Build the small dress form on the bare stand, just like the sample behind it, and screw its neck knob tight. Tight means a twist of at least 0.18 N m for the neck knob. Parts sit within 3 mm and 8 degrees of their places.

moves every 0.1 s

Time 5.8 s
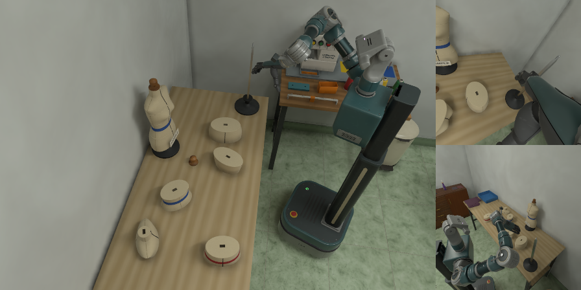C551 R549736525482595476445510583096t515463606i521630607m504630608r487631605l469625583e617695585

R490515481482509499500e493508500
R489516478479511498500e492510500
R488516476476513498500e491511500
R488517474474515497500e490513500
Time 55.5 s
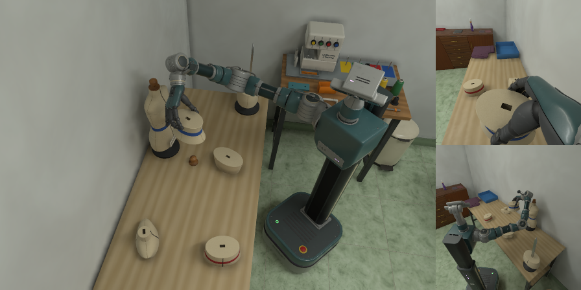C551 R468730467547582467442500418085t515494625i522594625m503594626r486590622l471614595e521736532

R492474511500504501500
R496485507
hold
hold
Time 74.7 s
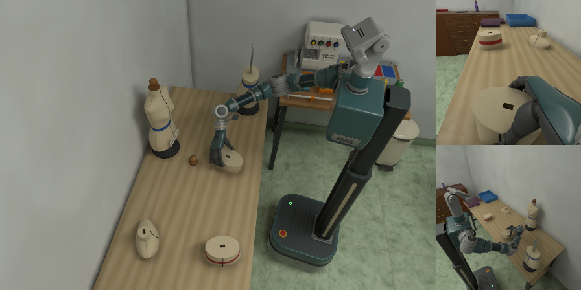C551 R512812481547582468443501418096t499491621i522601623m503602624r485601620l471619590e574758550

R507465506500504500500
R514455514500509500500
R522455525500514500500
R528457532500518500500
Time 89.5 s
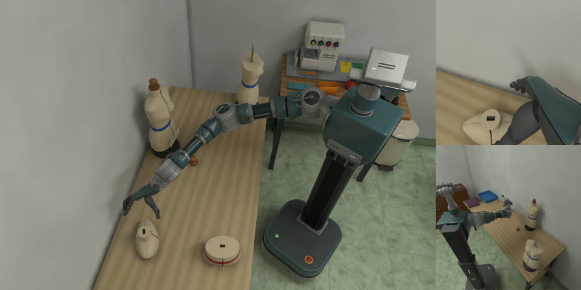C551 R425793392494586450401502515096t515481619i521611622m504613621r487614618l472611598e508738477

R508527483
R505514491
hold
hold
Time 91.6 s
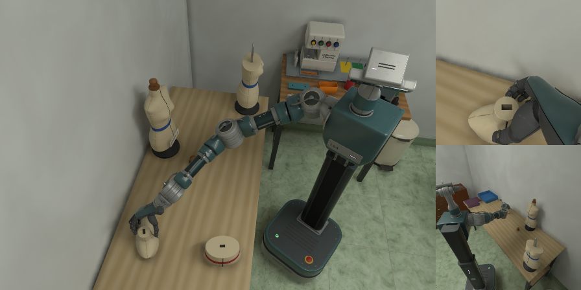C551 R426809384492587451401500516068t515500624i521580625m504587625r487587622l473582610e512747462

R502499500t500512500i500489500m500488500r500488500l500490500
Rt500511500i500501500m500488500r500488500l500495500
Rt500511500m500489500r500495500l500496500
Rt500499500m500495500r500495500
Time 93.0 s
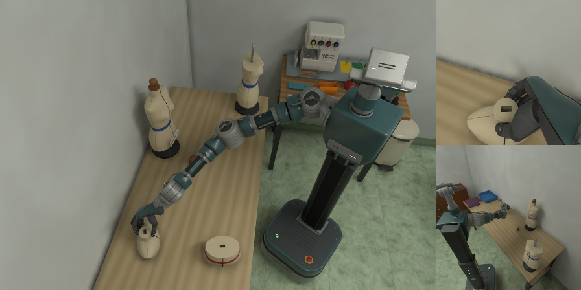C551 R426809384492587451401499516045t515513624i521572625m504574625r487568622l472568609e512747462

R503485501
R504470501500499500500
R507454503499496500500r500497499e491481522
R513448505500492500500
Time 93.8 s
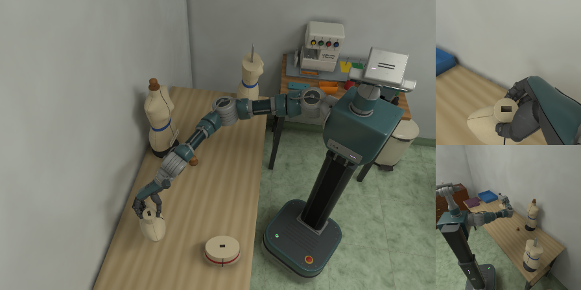C551 R435776388503587451400499493045t515513624i521572625m504574625r487567621l472568609e508734481

R524445510500483500500
R524444509500483500500e501478523
R524445510500483500500
R524444510500483500500
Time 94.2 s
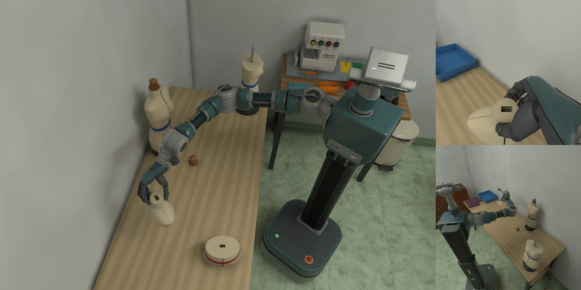C551 R445755392514587453404499471045t515513624i521572625m504574625r487567621l472568609e508726491

R524445510500483500500
R523445510500484501500
R524446509500484500500
R524446510500484500500
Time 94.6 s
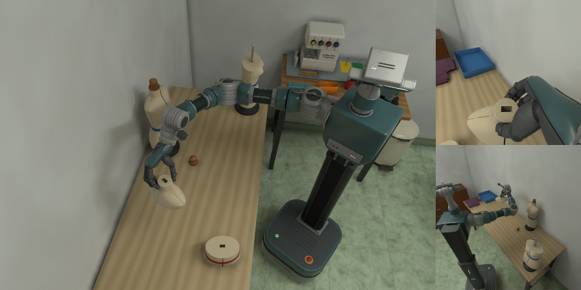C551 R454733396524587457414499450045t515513624i521572625m504574625r487567621l472568609e508720495

R523445510500483500500
R523445510500484500500
R523446509500484500500e496483491
R524447509500484500500
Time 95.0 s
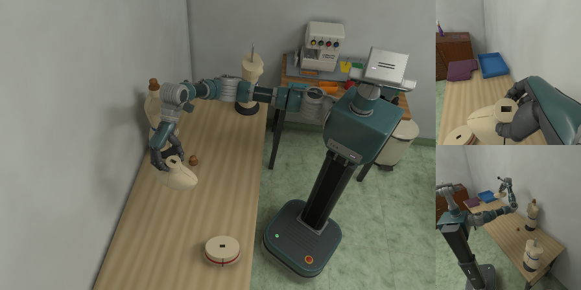C551 R463712400533587463427499432045t515513624i521572625m504574625r487567621l472568609e507714493

R522449509500485500500
R520454508500486500500t500523496
R516465506500489500500
R512476504500493500500
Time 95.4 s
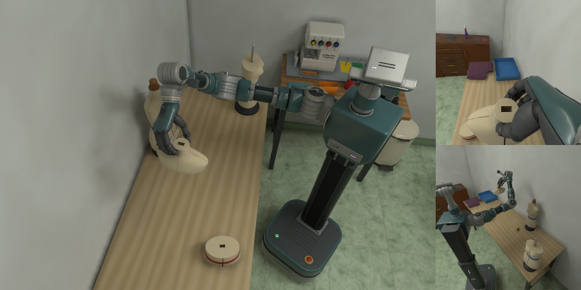C551 R470695403539587470440499420045t514513624i521572625m504574625r487567621l472568609e506708487

R507487502500497500500
hold
hold
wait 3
R503500500
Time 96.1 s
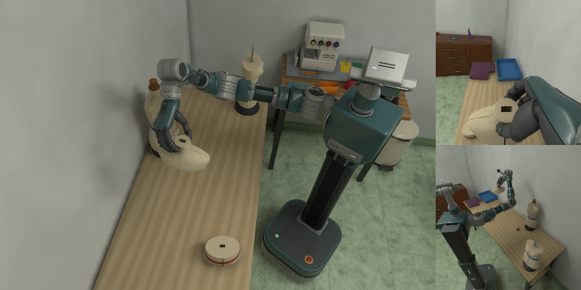C551 R471693404539587470442499419045t514513624i521572625m504574625r487567621l472568609e506706485

hold
hold
hold
B500500498
B500500493
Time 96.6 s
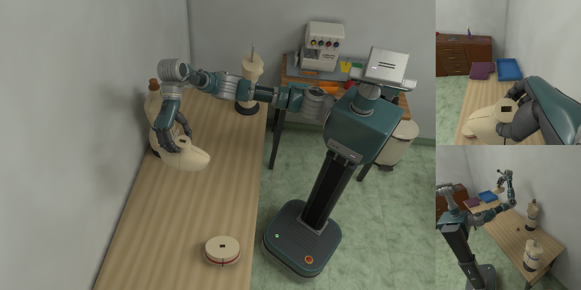C551 R471694404539587470441499419045t514513624i521572625m504574625r487567621l472568609e506707486

B500500485
B501500477
B501500469
B501499461
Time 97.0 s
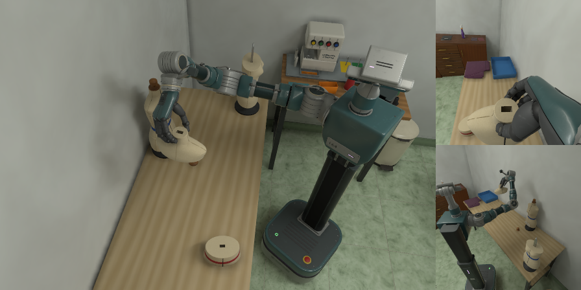C551 R467694415537587468436499423045t514513624i521572625m504574625r487567621l472568609e508707493

B501499454
B501499447
B501500441
B501500435
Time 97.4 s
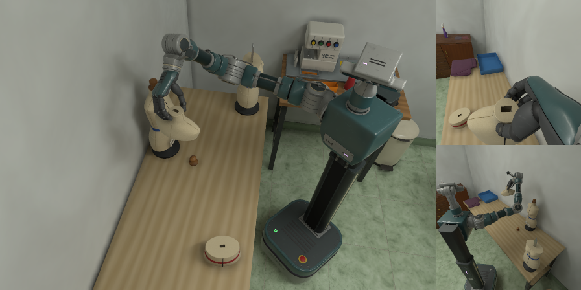C551 R462694440532587462425499434045t514513624i521572625m504574625r487567621l472568609e514707510

B501500429
B501499424
B502499420
B502499417
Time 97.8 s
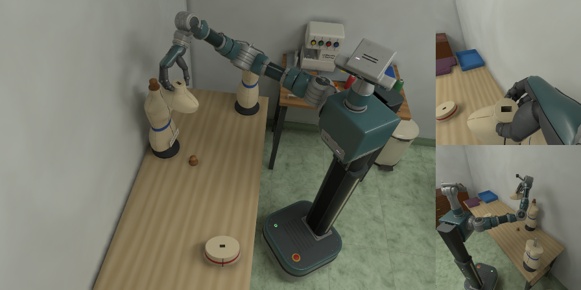C551 R462694476523587456413499451045t514513624i521572625m504574625r487567621l472568609e527707533

B502499414
B502499412
B502499411
B502499410
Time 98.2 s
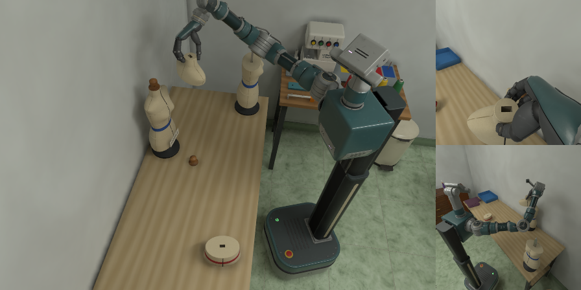C551 R472694517512587452403499474045t514513624i521572625m504574625r487567621l472568609e548707555

B501499410
B502499410
B502499412
B502499414
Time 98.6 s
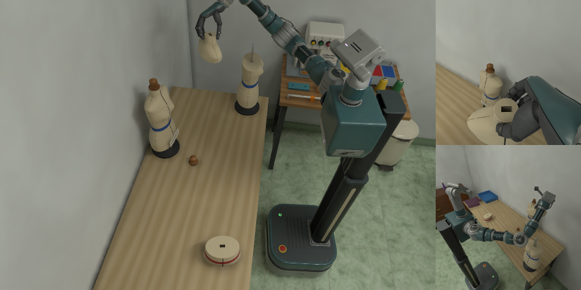C551 R491693554499587451400499499045t514513624i521572625m504574625r487567621l472568609e575706573

B501499417
B501499421
B501499425
B502500430
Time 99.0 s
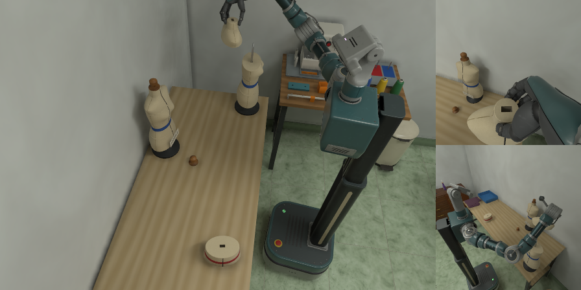C551 R516693582488587452402499521045t514513624i521572625m504574625r487567621l472568609e602706582

B502500436
B501500442
B501499449
B501499455
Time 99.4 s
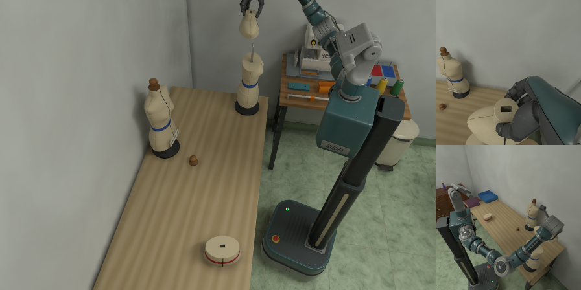C551 R537693599481587454407499536045t514513624i521572625m504574625r487567621l472568609e623706585

B501499462
B500500470
B500500478
B500500487
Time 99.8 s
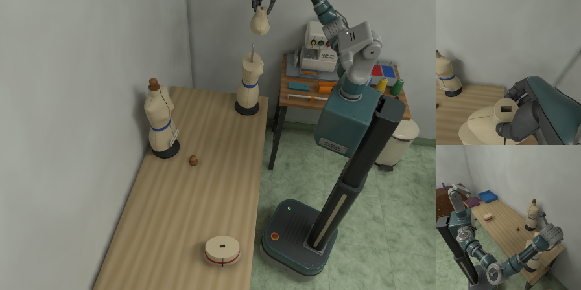C551 R548694606477587456410499544045t514513624i521572625m504574625r487567621l472568609e634707585

B501500494
hold
hold
hold
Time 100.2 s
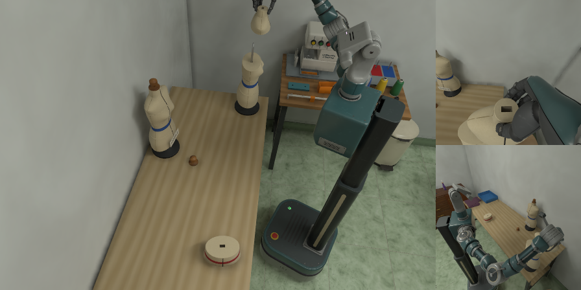C551 R548694606477587456410499544045t514513624i521572625m504574625r487567621l472568609e635706585

R502498498
hold
hold
hold
R508508502
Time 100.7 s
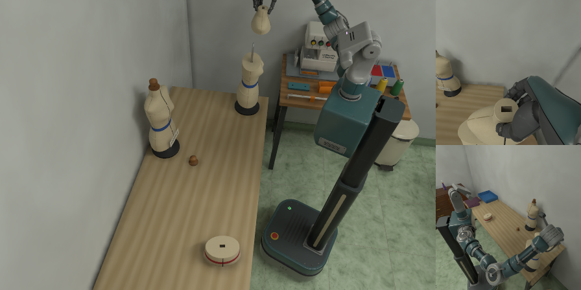C551 R549693606477587456410499544045t514513624i521572625m504574625r487567621l472568609e636706585

R516518507
R526530513
R531535515
R531536515
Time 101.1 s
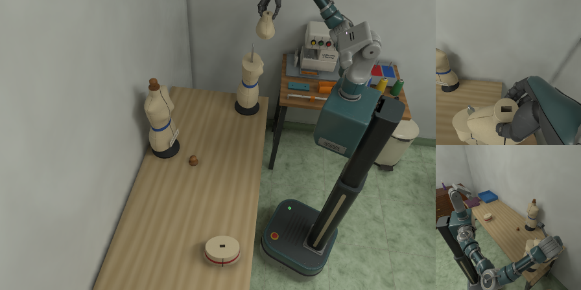C551 R558704611477587456410499544045t514513624i521572625m504574625r487567621l472568609e646712584

R527532513
R520524509
R513516505
R507507502
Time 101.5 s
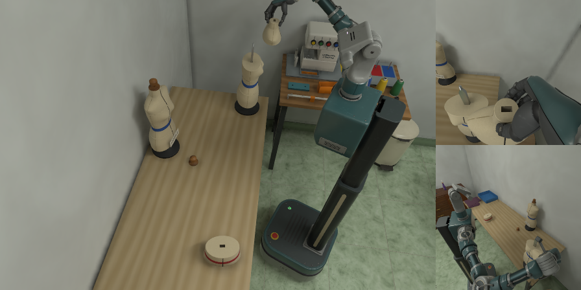C551 R566715616477587456410498545045t514513624i521572625m504574625r487567621l472568609e656715583

Rt502523496m501492498
hold
hold
R495490492500501499500
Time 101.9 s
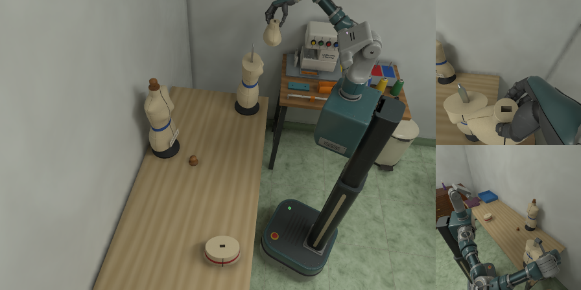C551 R567716617477587456410499545045t515513624i521572625m504574625r487567621l472568609e657715582

R489480485
R482468477499501500500
R478463474499501500500
R474465469e474488504
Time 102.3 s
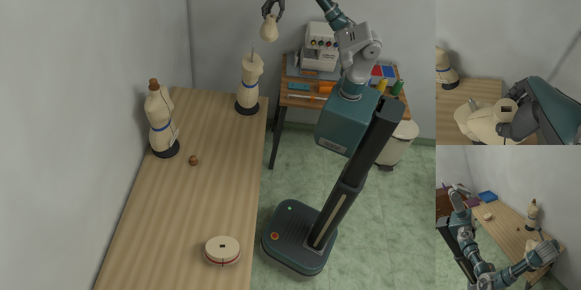C551 R559704608477586455411500546045t515513624i521572625m504574625r487567621l472568609e650713584

R471474465500501499500
R470485463
R469493463
R469498464
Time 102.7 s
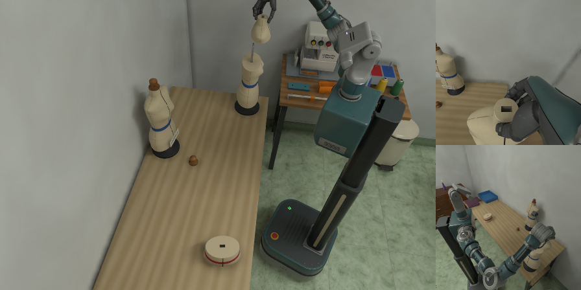C551 R547698594477587456412501547045t515513624i521572625m504574625r487567621l472568609e641710585

R472500467
R480505475
R489510485
R497512493
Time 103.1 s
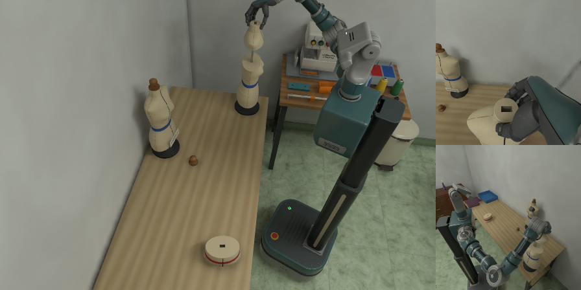C551 R539701586477587456412501547045t515513624i521572625m504574625r487567621l472568609e636711585

R500511497
R501509499
R500508498
R500504498
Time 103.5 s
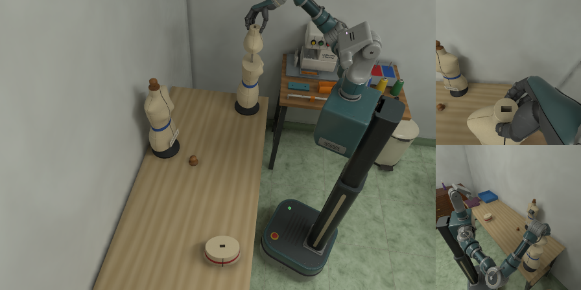C551 R539705586477587456412501547045t515513624i521572625m504574625r487567621l472568609e638713585

hold
hold
R501506498
R501513498e508502500
R501518499
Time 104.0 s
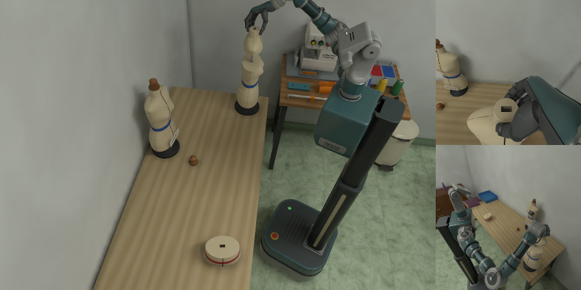C551 R539708586477587456412501547045t515513624i521572625m504574625r487567621l472568609e640714585

R501517499
R500522498
R500527498
R501530498
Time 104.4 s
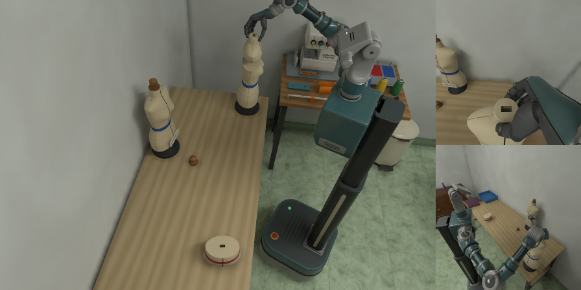C551 R539718586477587456412501547045t515513624i521572625m504574625r487567621l472568609e644717585

R501529499
R501523498
R500516498
R500511498
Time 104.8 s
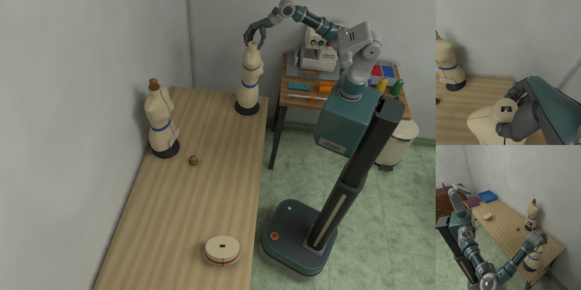C551 R539727586477587456412500547045t515513624i521572625m504574625r487567621l472568609e648720584

R501510498
hold
R501501499
R500501499
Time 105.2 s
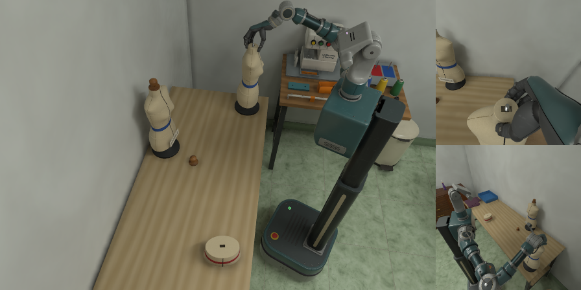C551 R539730586477587456412500547045t515513624i521572625m504574625r487567621l472568609e649720584

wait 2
Rt500512499i500493499m500496499r500499500
R500500498t499500500i500499500m500499500r500500501
R500498498t500499500i500501500m500501500r500501500l500501500
R501496500t500499500i500502500m500502500r500502500l500502500
R504488505t500499500i500503500m500503500r500503500l500503500
